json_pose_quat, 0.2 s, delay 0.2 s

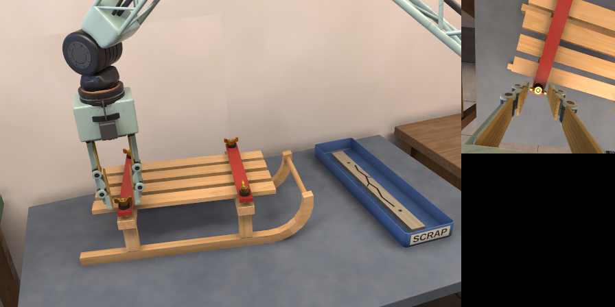R 784 451 193, 0 0 -100, -37 -93 0, 48. Base. Camera -97 773 764, 72 -52 -47, -61 -79 -5
{"arm": {"position": [0.784, 0.451, 0.193], "rotation": [0.001, 0.982, -0.191, 0.003], "gripper": 0.048}, "base": [0.000, 0.000, 0.000]}

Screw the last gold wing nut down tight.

{"arm": {"position": [0.784, 0.451, 0.194], "rotation": [0.001, 0.989, 0.146, 0.003]}}
